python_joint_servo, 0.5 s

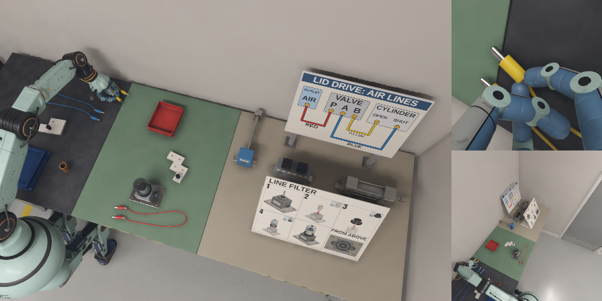R joints 4 48 49 -26 72 -70, 638 -152 10, -1 -44 -90, 27 87 -42, 16, tips 0 28 101, 6 2 141, -12 0 143. Torso joints 154. Base. Camera -35 -881 1408, 37 11 -92, 27 -96 0
arm.servo_j([0.067, 0.836, 0.861, -0.460, 1.261, -1.217])
arm.gripper.move(0.016)
arm.move_thumb(0.000, 0.028, 0.101)
arm.move_index(0.006, 0.002, 0.141)
arm.move_middle(-0.012, 0.000, 0.143)
torso.move(0.154)
base.move(0.000, 0.000, 0.000)

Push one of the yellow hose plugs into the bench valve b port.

arm.servo_j([0.062, 0.768, 0.889, -0.487, 1.297, -1.245])
arm.gripper.move(0.001)
arm.move_index(-0.007, 0.002, 0.134)
arm.move_middle(0.005, 0.001, 0.136)
base.move(0.000, 0.000, -0.001)
